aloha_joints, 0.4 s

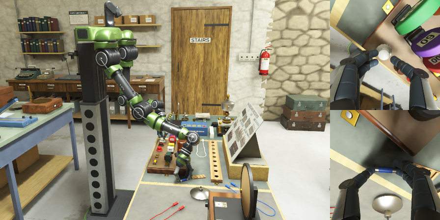R joints 16 31 45 -33 -97 -56, 552 -422 19, 0 0 -100, 75 67 0, 40, tips 0 -30 146, 12 26 147, -12 30 148. L joints -31 -14 112 16 -61 158, 371 14 85, -2 -2 -100, 64 -76 0, 26, tips 0 20 144, 12 -23 146, -12 -22 146. Torso joints 730. Base. Camera 629 -1693 801, -13 95 -29, 99 14 -1
[-0.533, -0.250, 1.958, 0.277, -1.056, 2.761, 0.20, 0.000, 0.020, 0.144, 0.012, -0.023, 0.146, -0.012, -0.022, 0.146, 0.286, 0.534, 0.777, -0.580, -1.696, -0.974, 0.32, 0.000, -0.030, 0.146, 0.012, 0.026, 0.147, -0.012, 0.030, 0.148, 0.730, 0.000, 0.000, 0.000]

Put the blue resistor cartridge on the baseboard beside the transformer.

[-0.532, -0.248, 1.966, 0.275, -1.067, 2.765, 0.27, 0.000, 0.026, 0.146, 0.012, -0.025, 0.147, -0.012, -0.025, 0.147, 0.286, 0.535, 0.771, -0.579, -1.692, -0.972, 0.18, 0.000, -0.018, 0.142, 0.012, 0.020, 0.145, -0.012, 0.019, 0.145, 0.729, 0.000, 0.000, 0.000]
